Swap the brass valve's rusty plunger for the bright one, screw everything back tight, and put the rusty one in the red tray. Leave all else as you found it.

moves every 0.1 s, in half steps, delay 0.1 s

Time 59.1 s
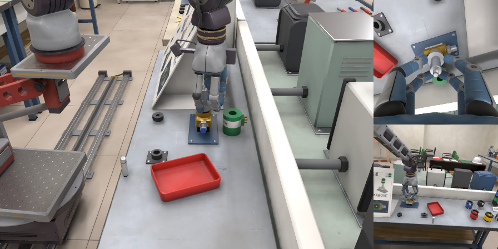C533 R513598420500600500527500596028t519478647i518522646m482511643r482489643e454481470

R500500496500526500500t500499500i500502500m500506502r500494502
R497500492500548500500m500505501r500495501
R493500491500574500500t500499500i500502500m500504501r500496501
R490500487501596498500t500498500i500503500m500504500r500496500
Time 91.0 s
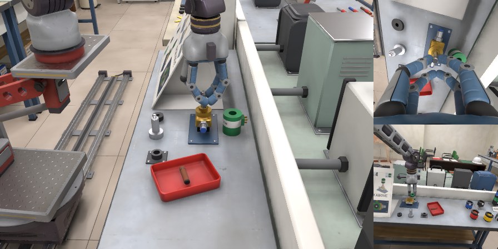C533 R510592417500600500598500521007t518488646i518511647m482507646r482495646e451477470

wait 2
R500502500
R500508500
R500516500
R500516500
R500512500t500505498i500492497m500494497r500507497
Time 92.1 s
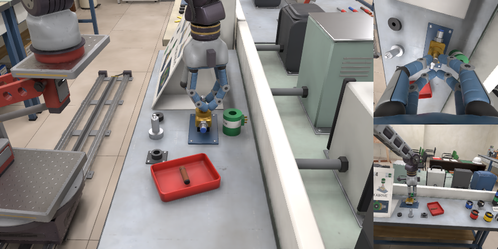C533 R510595417500600500598500521010t518487647i518513647m482508646r482494646e452479469

Rt500499500i500501500m500501500r500499500
Rt500497500i500503500m500503500r500497500
Rt500494500i500506500m500509500r500491500
Rt500493500i500506499m500510500r500488500
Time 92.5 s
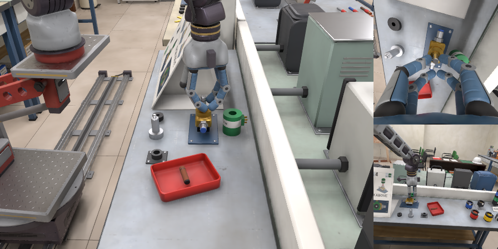C533 R510595417500600500598500521014t518485647i518515647m482510646r482492646e452479469

Rt500496500m500509500
hold
Ri500501500r500497500
hold
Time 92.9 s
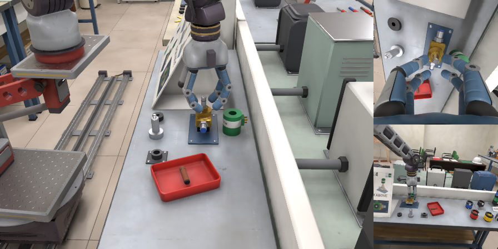C533 R510595417500600500598500521024t518480647i518520646m482520646r482481646e452479469

hold
R500482500t500497500i500503500m500503500r500496500
R498466499
R494464500r500497500
R485474499
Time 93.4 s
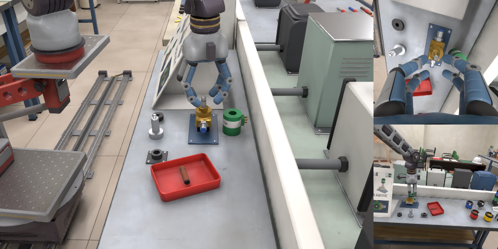C533 R510591417500600500598500521029t518477647i518522646m482522646r482478646e451477470

R468486499
R452500496
R433512496500510500500
R421518493500520500500
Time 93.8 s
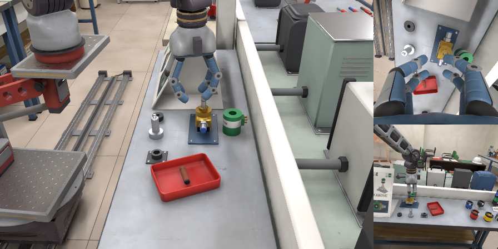C533 R501589416500600500598500520030t518477647i518523646m482523646r482477646e446474472

R422522496500524500500
R429524496500524500500
R444520495500520500500
R463514496502514501500
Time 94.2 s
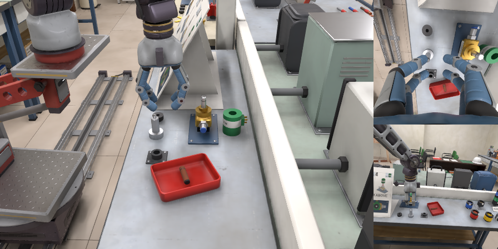C533 R485593416501600500600499503030t518477647i518523646m482523646r482477646e439470471

R481508499501510503500
R491504501499506502500
R496502500
hold
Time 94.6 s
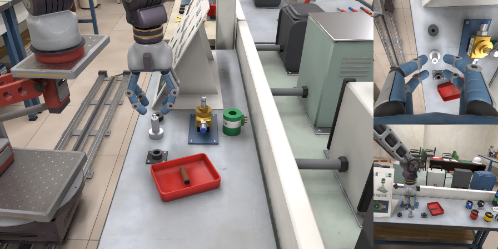C533 R481595416500600500600500496030t518477647i518523646m482523646r482477646e437469470

hold
hold
R500508500
R500518500
R500532500
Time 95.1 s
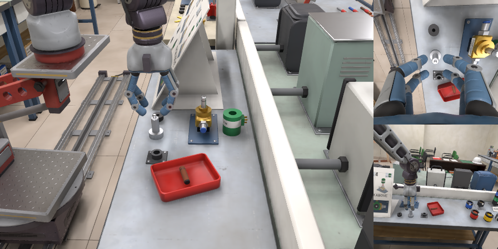C533 R481596415500600500600500496030t518477647i518523646m482523646r482477646e437469470

R498542499
R500550500
R500548500
R500542500
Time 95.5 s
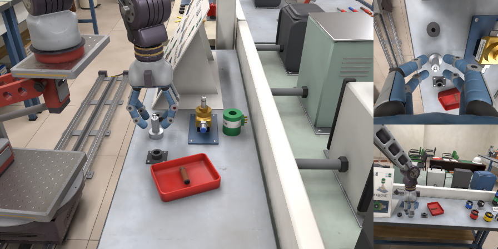C533 R481606415500600500600500496030t518477647i518523646m482523646r482477646e440473466

R500532500
R500524500
R500516500
R500508500
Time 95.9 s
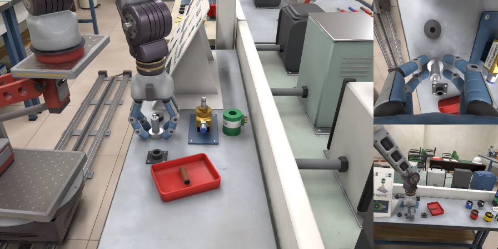C533 R481612415500600500600500496030t518477647i518523646m482523646r482477646e442477463

hold
R500500500t500502500i500499500m500499500r500501500
Rt500505500i500495500m500496500r500505500
Rt500505500
Rt500505500m500496500
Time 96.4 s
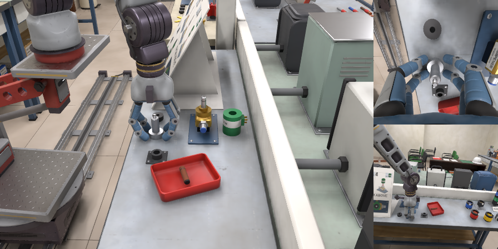C533 R481613415500600500600500496027t518479647i518522646m482522646r482478646e443478462

Rt500505500i500495500m500496500r500505500
Rt500504500m500496500
Rm500496500r500504500
Rt500504499i500496499m500496499r500504499
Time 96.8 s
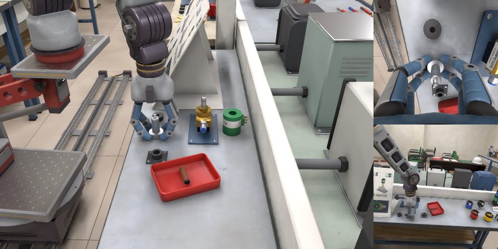C533 R481613415500600500600500496016t518485647i518516647m482517646r482484646e443478462

Rt500505498i500493498m500494498r500507498
Ri500494498m500495498r500505498
Ri500494497m500495498r500506497
Rt500503498i500494497m500494497r500506497
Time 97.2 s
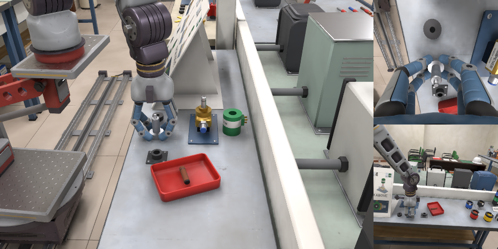C533 R481613415500600500600500496011t518487646i518514646m482514646r482486646e443478462

Rm500494498
Rt500504499i500494498m500494498r500507498
Rt500505499i500493498m500494498
R500496500m500493498r500508498
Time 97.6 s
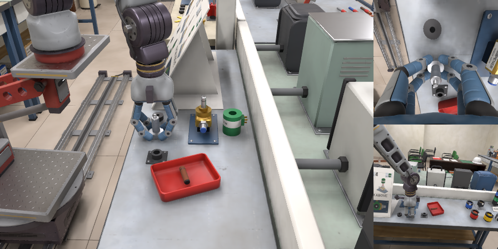C533 R481613415500600500600500496010t519487645i518513645m482513645r482486645e443478462

R501480496500502500500t500506498i500491497m500492498r500509497
R504460491
R513440484500506500500t499505498i500493497m500494498r500507497
R526424478500510500500t499503499i500495498m500496498r500505498
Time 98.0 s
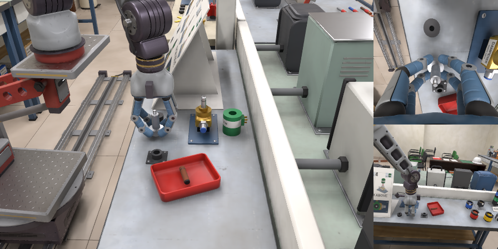C533 R481609414500600500600500495008t519489646i518513646m482513646r482487646e441476464

R546420481500512500500i500496499m500497499r500504499
R564424490500512500500t499502499i500497499m500498499r500503499
R580440505500514500500t499501500i500498500m500499500r500502500
R587458519500516500500r500501500
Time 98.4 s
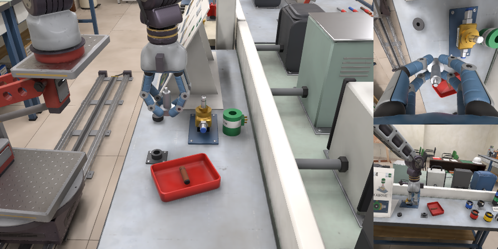C533 R491592411500600500599500487009t519488646i518513646m482513646r482487646e441473468

R581480535501516498500t500501500i500499500m500499500
R563496543501516498500m500499500
R536508540500512500500t500501500
R514514531500508500500m500499500r500501500
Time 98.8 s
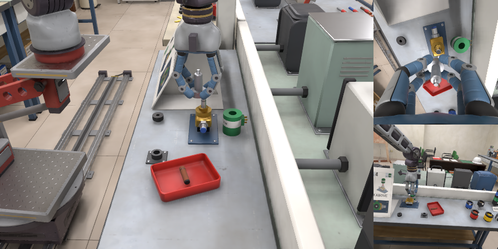C533 R507586417500600500597500475011t519487647i518514647m482514646r482486646e448475472

R502512516
R500508504501502498500
Ri500499499m500500499r500501499
R500502500
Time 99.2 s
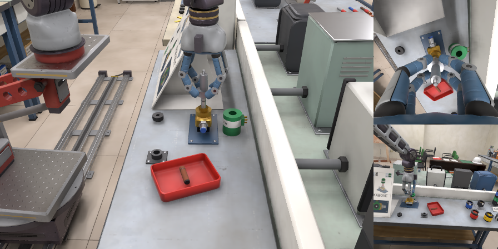C533 R509589421500600500596500471011t519487647i518514647m482514647r482486647e449475473

hold
hold
hold
R497502501
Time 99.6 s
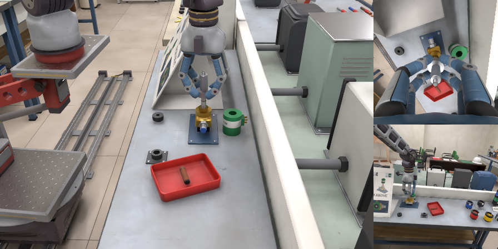C533 R509589421500600500596500471011t519487647i518515646m482515646r482486646e449475473

R497506501
R498510499
R498516499
R500514500
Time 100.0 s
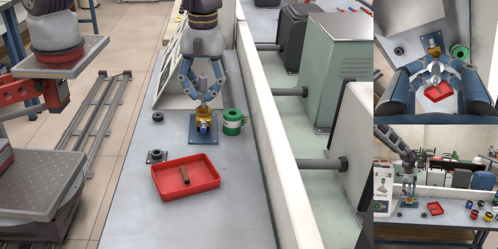C533 R509591421500600500596500471011t519487647i518515646m482515646r482486646e450475473

R500510500
R500506500
R500506500
hold
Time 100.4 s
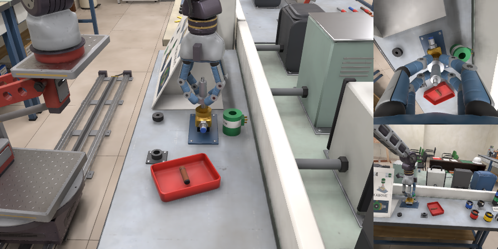C533 R509593421500600500596500471011t519487647i518515646m482515646r482486646e450476472

hold
hold
R500506500
R500512500
R500514500
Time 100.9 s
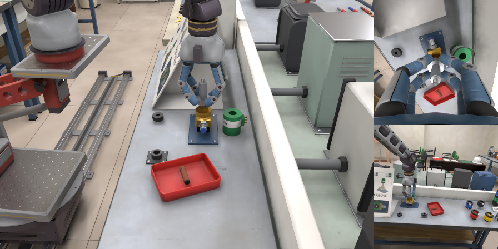C533 R509595421500600500596500471011t519487647i518515646m482515646r482486646e451476472

R500512500
R500512500
R500512500
R500508500
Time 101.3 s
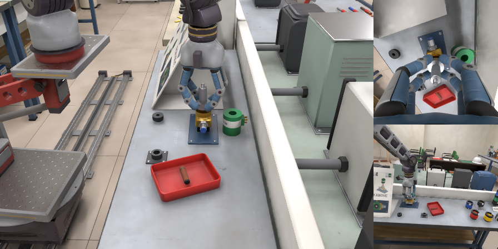C533 R509597421500600500596500471011t519487647i518515646m482515646r482486646e452478471

hold
hold
R500502500500524500500
R502502501500550500500
R502502501500578500500
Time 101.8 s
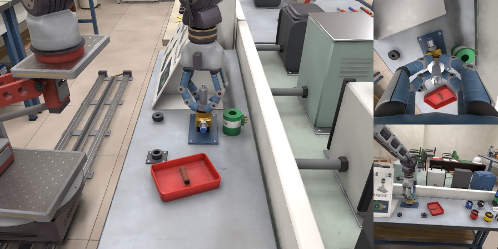C533 R509598421500600500593500464011t519488647i518515646m482515646r482486646e452478471

R500502500500600500500
R500502500503610499500
R500502500501612498500
R500502500500612500500
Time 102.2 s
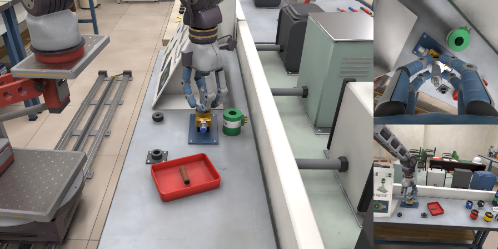C533 R509598421500600500549500413011t519487647i518514646m482515646r482486646e452478471

R500500500500612500500
R500502500501612498500
R500502500501612498500
R500502500502614501500
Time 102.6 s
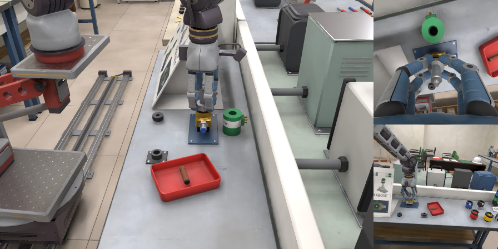C533 R509598421500600500467500406011t519487647i518514646m482515646r482486646e452478471

R500502500502614501500
R500502500500612500500
R498500499500608500500
R500500500500588500500
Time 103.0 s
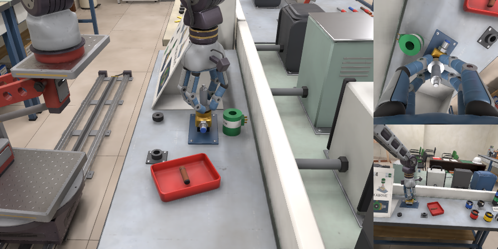C533 R509598421500600500407500463011t519487647i518514646m482515646r482486646e452478471

R500502500500564500500t500501499r500500501
R500502500500534500500i500500501r500501500
Rt500499500i500501500m500501500r500500499
Rr500500499
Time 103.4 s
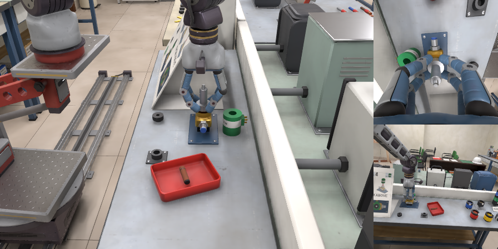C533 R509598421500600500401500511011t519487647i518514646m482515646r482485647e452478471

R499500502500500500500t500499500i500502499m500502500r500499499
Rt500499500i500502500m500502500r500498500
R500500500t500497500i500504500m500504500r500496500
Rt500491500i500508501m500507501r500492501
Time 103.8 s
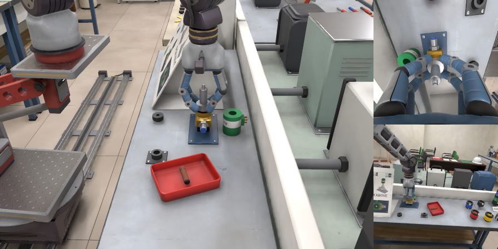C533 R509598421500600500401500512015t519485647i518516646m482517646r482484646e452478471

Rt499486500i500511501m500511501r500489501
Rt500487500i500511501m500512501r500489501
Rt500493499i500507500m500508500r500493500
Rt500498500i500503500m500504500r500497500
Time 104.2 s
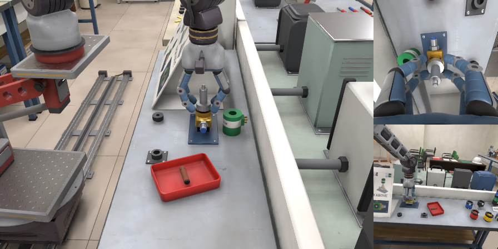C533 R509598421500600500401500512037t518473647i518526647m482526647r482475647e452478471

Rt500501500m500500499
Rm500499500
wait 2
R501498513
R501494524500496500500
